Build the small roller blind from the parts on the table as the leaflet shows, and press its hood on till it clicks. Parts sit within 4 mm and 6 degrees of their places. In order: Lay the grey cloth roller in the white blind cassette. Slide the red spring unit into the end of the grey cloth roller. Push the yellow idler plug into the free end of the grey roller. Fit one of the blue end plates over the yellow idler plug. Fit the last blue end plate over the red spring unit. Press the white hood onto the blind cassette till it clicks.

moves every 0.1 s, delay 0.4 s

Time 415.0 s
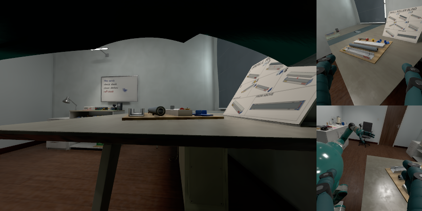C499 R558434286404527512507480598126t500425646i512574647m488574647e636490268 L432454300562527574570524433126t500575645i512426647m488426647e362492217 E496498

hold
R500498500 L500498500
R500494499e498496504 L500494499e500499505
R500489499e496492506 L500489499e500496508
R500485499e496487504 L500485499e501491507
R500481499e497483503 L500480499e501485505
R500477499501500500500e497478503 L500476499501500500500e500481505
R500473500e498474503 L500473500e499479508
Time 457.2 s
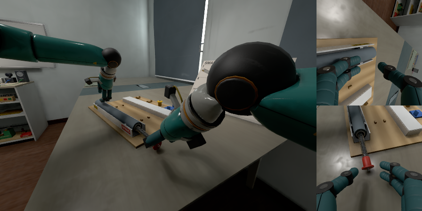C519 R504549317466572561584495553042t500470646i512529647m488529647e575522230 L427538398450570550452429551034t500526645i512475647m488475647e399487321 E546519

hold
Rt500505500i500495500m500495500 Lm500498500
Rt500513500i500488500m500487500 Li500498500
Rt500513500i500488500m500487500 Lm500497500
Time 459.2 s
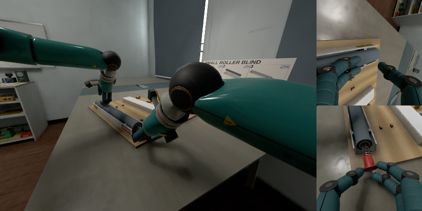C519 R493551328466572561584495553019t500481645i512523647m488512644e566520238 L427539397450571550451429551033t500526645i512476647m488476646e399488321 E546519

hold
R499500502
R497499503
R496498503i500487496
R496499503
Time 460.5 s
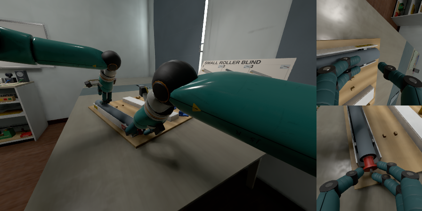C519 R488551333466572561584494553019t500481645i512523647m488512644e558517243 L427539397450571550451429551034t500526645i512475647m488475647e398488321 E546519

Rt500506498i500490497 L500500500
Rt500502499i500496499 L502487497i500497500
Rt500499500i500501500m500501500 L505473494i500497500e499473504
Rt500498500i500502500m500502500 L506465493i500501499m500502500e499468504
Rt500496500i500503500m500504500 L506466493i500503499m500504499
R501500500t500495500i500503500m500505500 L504480496
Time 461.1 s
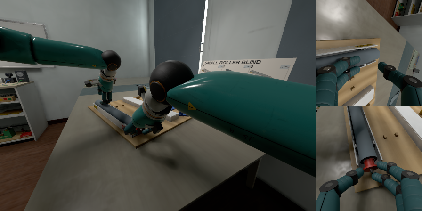C519 R487551334466572561584494553019t500481645i512523647m488512644e557516244 L427538397450571550451430551036t500526645i512473648m488473647e398488321 E546519

R502500499t500493501i500505500m500512502 L501493499500500501500
R504499495t500494501m500511502e504505496 Lm500501500
R505498489i500500499m500509502
R499498485m500505501
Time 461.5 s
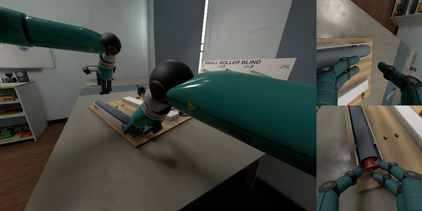C519 R487550334466572561584494553025t500478645i512526647m488514644e557516244 L430525394451571550451429551035t500526645i512474647m488473647e398478322 E546519

R490498484
R486498492t500499500m500502500
R488499501
R489500506
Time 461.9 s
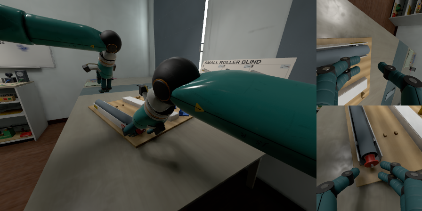C519 R488549330466572561584494553039t500472646i512529647m488526646e560518242 L430524394450571550451429551034t500526645i512475647m488475646e398477322 E546519

R491500508
R490500509
R492500509
R494500505
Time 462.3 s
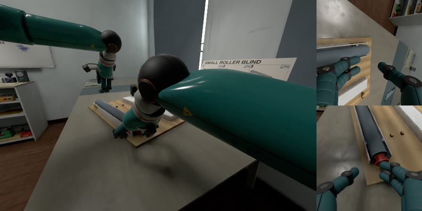C519 R483549329466572561584494553040t500471646i512528646m488528646e556518243 L430524394450570550451429551034t500526645i512475647m488475646e398477322 E546519

hold
hold
R500500500
hold
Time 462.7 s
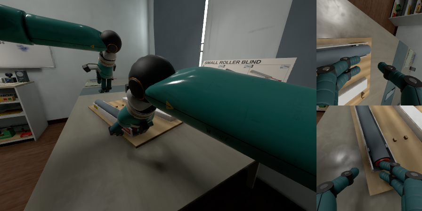C519 R479549332466572561584494553040t500471646i512528646m488528646e553517245 L430524394450570550451429551034t500526645i512475647m488475646e398477322 E546519

L503501501501500498500t500504500i500497500m500497500
L516502505502501492500
L530503509503502484500
L543505513504503477500
L551506516505503472500
L555507517503503470500
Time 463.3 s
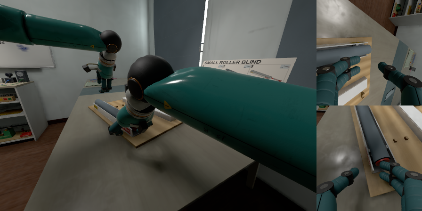C519 R479549332466572561584494553040t500471646i512528646m488528646e552516245 L431524395452571551450430550037t500528645i512474647m488474647e398478322 E546519

L556507517502504470500
L555506517501504470500
L554507516499503470500
L555507517497503470500
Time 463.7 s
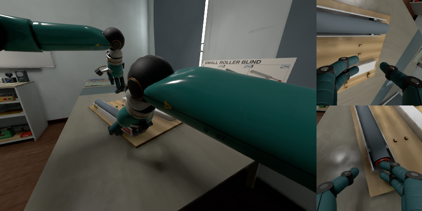C519 R479549332466572561584494553040t500471646i512528646m488528646e552516245 L451527401482580557429449549041t500530645i512472647m488472647e402488324 E546519

L554508518496504470500
L550511517496504473500
L544515515496504477500
L529520510497503485500
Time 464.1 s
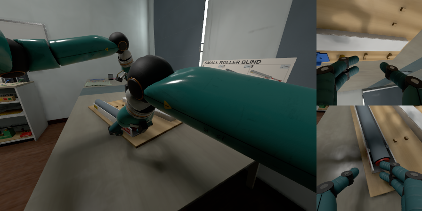C519 R479549332466572561584494553040t500471646i512528646m488528646e552516245 L476530409521579557416484553041t500530645i512472647m488472647e412502326 E546519

L513524505499501494500
L503516502
L500505501
hold
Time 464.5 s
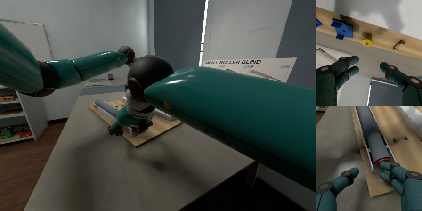C519 R479549332466572561584494553040t500471646i512528646m488528646e552516245 L498535416552569550420519557041t500530645i512472647m488472647e425513327 E546519

hold
L497503497
L495506495
L497511498
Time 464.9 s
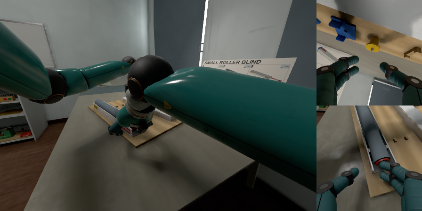C519 R479549332466572561584494553040t500471646i512528646m488528646e552516245 L500541417554567550421521557041t500530645i512472647m488472647e426515327 E546519

L502515502
L504517503
L503514502
L501508501
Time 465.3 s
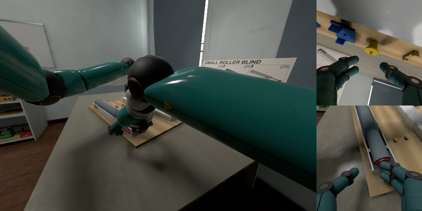C519 R479549332466572561584494553040t500471646i512528646m488528646e552516245 L498543416554567550421521557041t500530645i512472647m488472647e425515326 E546519

hold
L500500500
Lt500496500i500504500m500504500
Lt500488500i500512500m500512500
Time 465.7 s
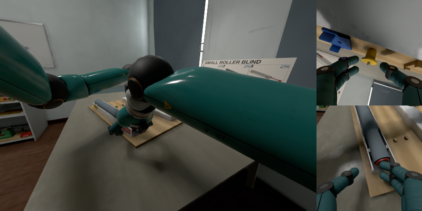C519 R479549332466572561584494553040t500471646i512528646m488528646e552516245 L499549417554568550421521557041t500530645i512472647m488472647e427518325 E546519

Lt500488500
Lt500497499i500503499m500503499
Lt500499499i500502499m500499500
Lt500496498i500506498m500501499
Lt500495499m500503500
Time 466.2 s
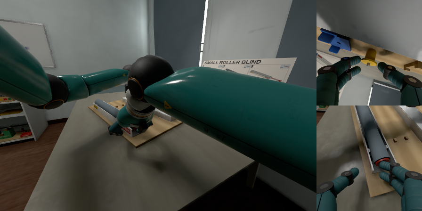C519 R479549332466572561584494553040t500471646i512528646m488528646e552516245 L500549417554568550421521557028t500523646i512478647m488478647e427518325 E546519

hold
hold
hold
R506490494 L500481500
